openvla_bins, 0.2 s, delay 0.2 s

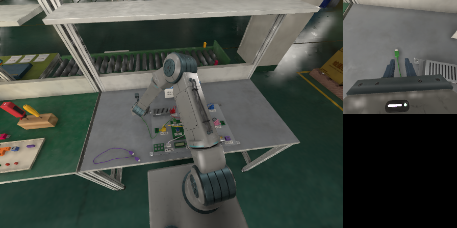R -222 -29 933, -23 -1 97, 92 -32 22, 27. Base. Camera 800, 0 -61 -79

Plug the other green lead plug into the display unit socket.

128 133 134 146 119 129 64 128 128 128
